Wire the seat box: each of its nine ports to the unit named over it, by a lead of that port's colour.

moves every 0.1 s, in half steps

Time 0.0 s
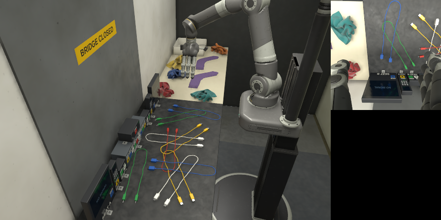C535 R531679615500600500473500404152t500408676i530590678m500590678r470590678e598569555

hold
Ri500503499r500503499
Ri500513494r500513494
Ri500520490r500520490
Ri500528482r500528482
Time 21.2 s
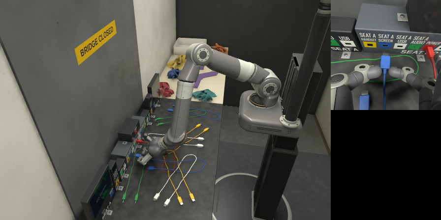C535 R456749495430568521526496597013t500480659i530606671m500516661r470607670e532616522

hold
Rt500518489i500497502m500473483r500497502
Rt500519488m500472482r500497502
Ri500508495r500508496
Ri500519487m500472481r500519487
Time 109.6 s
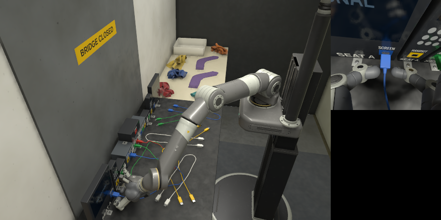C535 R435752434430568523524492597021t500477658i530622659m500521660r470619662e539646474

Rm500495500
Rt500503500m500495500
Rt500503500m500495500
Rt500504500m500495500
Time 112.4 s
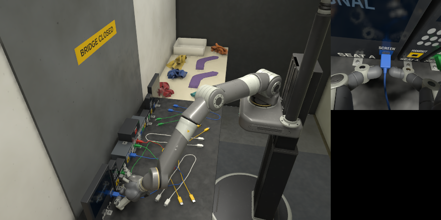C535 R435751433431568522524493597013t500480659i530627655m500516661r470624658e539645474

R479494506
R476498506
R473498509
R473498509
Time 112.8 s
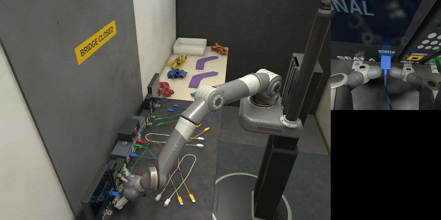C535 R433751434431568522524493597013t500480658i530627655m500517661r470624657e539647475

R476498509
hold
hold
hold
R489496505t500493501i500498502m500500497r500501499
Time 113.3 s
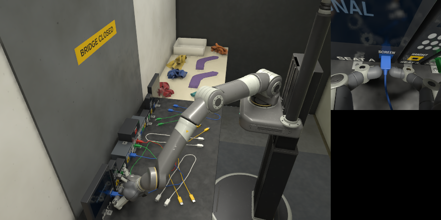C535 R433751434430568523525493597013t500480658i530627655m500516661r470625657e539647475

R500496503t500492501m500510499
R506498500t500491500i500498502m500512498
R510498499t500493500m500512501r500501498
R511498497t500497500m500503501
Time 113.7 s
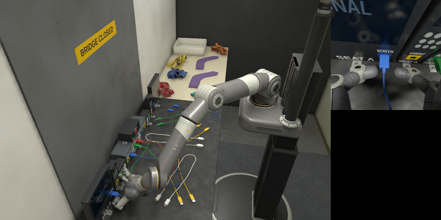C535 R434750434430568523525493597032t500472658i530625657m500527659r470623659e539645475

R510494496t500501500m500498501r500503496
R510484496t500502500
R513474496r500505495
R528464495499494496500
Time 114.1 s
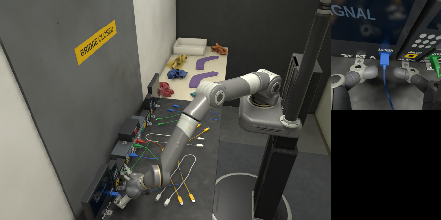C535 R437746433430568522523492597028t500473658i530625657m500525660r470621660e540641474

R545458493497486491500t500501500
R560454496495474486500
R569456498492460480500
R575464498492450480500
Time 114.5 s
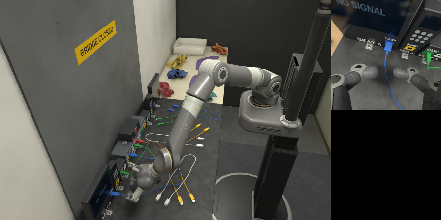C535 R451737431435576503498495600028t500473658i530625657m500524660r470621660e543620483

R578472501492442480500
R576482502492438483500
R571490505490438487500
R566500506492442491500
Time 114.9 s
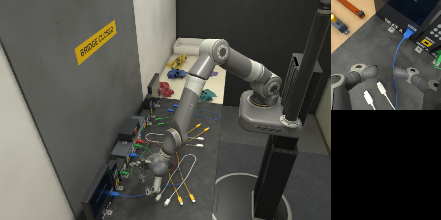C535 R468733431449581471454503589028t500474658i530625657m500524660r470621660e545604500

R561506506493448493500
R558510506493450496500
R556512504492450500500
R555514506491448503500
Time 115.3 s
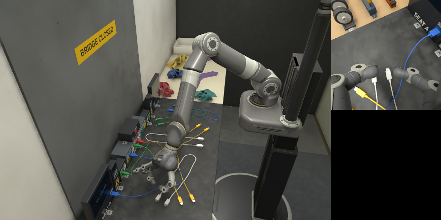C535 R481735432465580451424506565028t500474658i530625657m500524660r470621660e539605519

R558518506490444504500
R562524505490438507500
R561530506490438510500
R558534509488438511500
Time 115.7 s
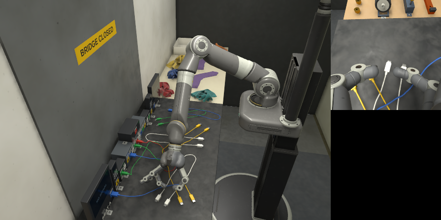C535 R495741433486575435403503524028t500474658i530625657m500524660r470621660e533615538

R551538507487438512500
R542540507487440512500
R528538506488448511500
R514534506491458508500e484548504
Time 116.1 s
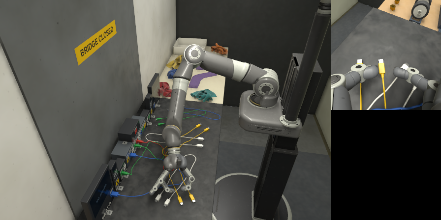C535 R504749434509569428402494482028t500474658i530625657m500524660r470621660e528630547

R503530506494470506500e487536493
R496524504496482504500
hold
R499502501500498500500
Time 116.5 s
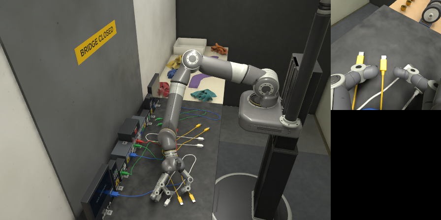C535 R504752435516567428405491471028t500474658i530625657m500524660r470621660e526636547

hold
hold
R498506507500502503500m500499500r500503497
R498512516501502504500t500504498i500498502m500494497r500502498
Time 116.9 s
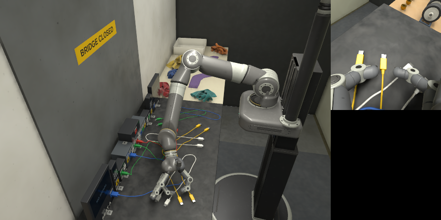C535 R504754436515568428405490471027t500474658i530625657m500524660r470621660e526636547

R498516513t500502500i500499500m500498500r500504497
R500518503t500505498i500498501m500493497r500502498
R500518500t500500501i500501498m500502502r500505496
R500516500i500505496m500502501
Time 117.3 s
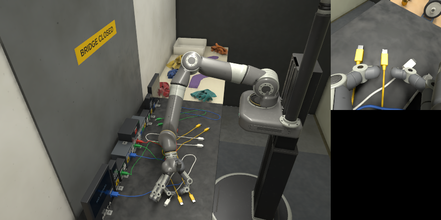C535 R503757437514568428405489471020t500477657i530619662m500520659r470623658e525639548

R502510496i500505496
R503506489i500505496
R505502487i500503497
R505500487
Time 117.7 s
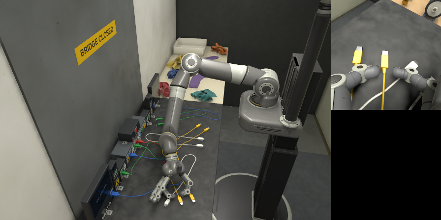C535 R504759435514568428405489471023t500476658i530623659m500522660r470625656e525640546

R503502492i500502498
hold
R501502501i500504496
Rr500499501
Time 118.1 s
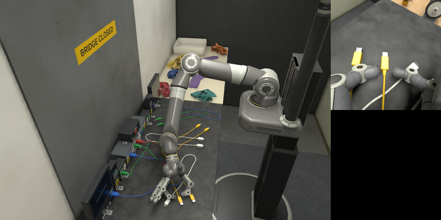C535 R504759434514568428405489471024t500476658i530622659m500522660r470625656e525641546

R500502500
Rt500499500i500504496
Rt500504500i500503497m500496500
Rt500505500m500495500
hold
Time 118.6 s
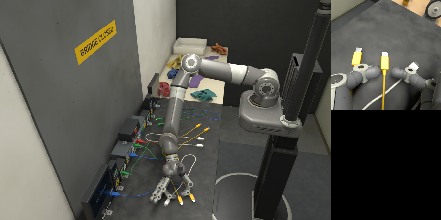C535 R504759434514568428405489471017t500479658i530621660m500519660r470626656e525641546

Rt500504500m500495500
Rt500503500m500495500
Rt500503500
Rt500499500m500499500
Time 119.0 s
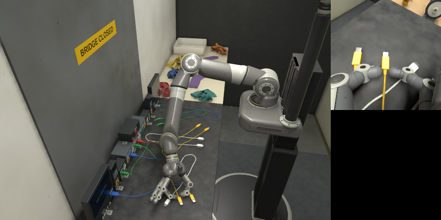C535 R504759434514568428405489471011t500481658i530621660m500515660r470625656e525641546

Rt500507495i500501499m500486492r500497503
Rt500516489i500498501m500473481r500493506
Rt500523484i500494504m500467473r500492507
Ri500493505m500467474r500492507
